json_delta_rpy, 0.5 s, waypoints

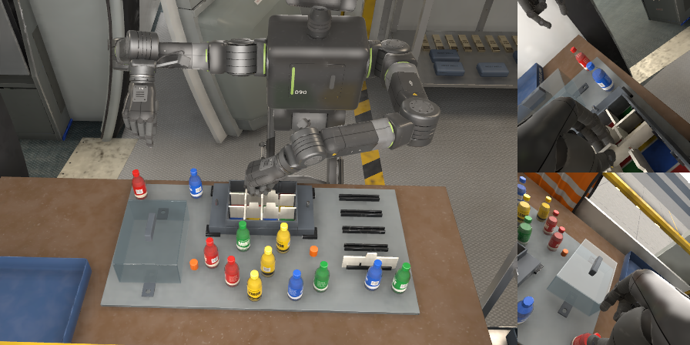R 400 -428 214, 6 0 -100, 100 0 6, 20, tips 15 23 125, 15 71 125, 6 44 75, -10 40 66, -22 39 60. L 468 -150 99, -4 -1 -100, 14 99 -2, 0, tips 15 -39 124, 21 -55 124, 5 -52 123, -10 -40 66, -22 -39 59. Base. Camera 1336 -132 1087, -69 -2 -73, -3 100 0

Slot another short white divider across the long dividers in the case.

{"right": {"position": {"x": -0.3, "y": 0.1, "z": 0.5}, "rotation": {"roll": -0.1, "pitch": 0.4, "yaw": 0.0}, "thumb": {"thumb_x": 0.2, "thumb_y": -0.1, "thumb_z": 0.0}, "index": {"index_x": 0.3, "index_y": 0.0, "index_z": -0.2}, "middle": {"middle_x": -0.5, "middle_y": -0.4, "middle_z": 0.8}, "ring": {"ring_x": -0.1, "ring_y": 0.3, "ring_z": 0.0}, "little": {"little_x": 0.4, "little_y": 0.0, "little_z": 0.2}}, "left": {"position": {"x": 0.0, "y": 0.1, "z": -26.5}, "rotation": {"roll": 0.0, "pitch": 0.1, "yaw": 0.0}, "thumb": {"thumb_x": -0.8, "thumb_y": -9.8, "thumb_z": -3.6}, "index": {"index_x": -0.4, "index_y": 5.1, "index_z": -2.0}, "middle": {"middle_x": 0.6, "middle_y": 4.6, "middle_z": -1.8}, "ring": {"ring_x": -0.1, "ring_y": -0.2, "ring_z": -0.1}, "little": {"little_x": 0.5, "little_y": 0.1, "little_z": -1.7}}, "base": {"forward": 0.4, "left": 0.1, "turn_left": 0.0}}
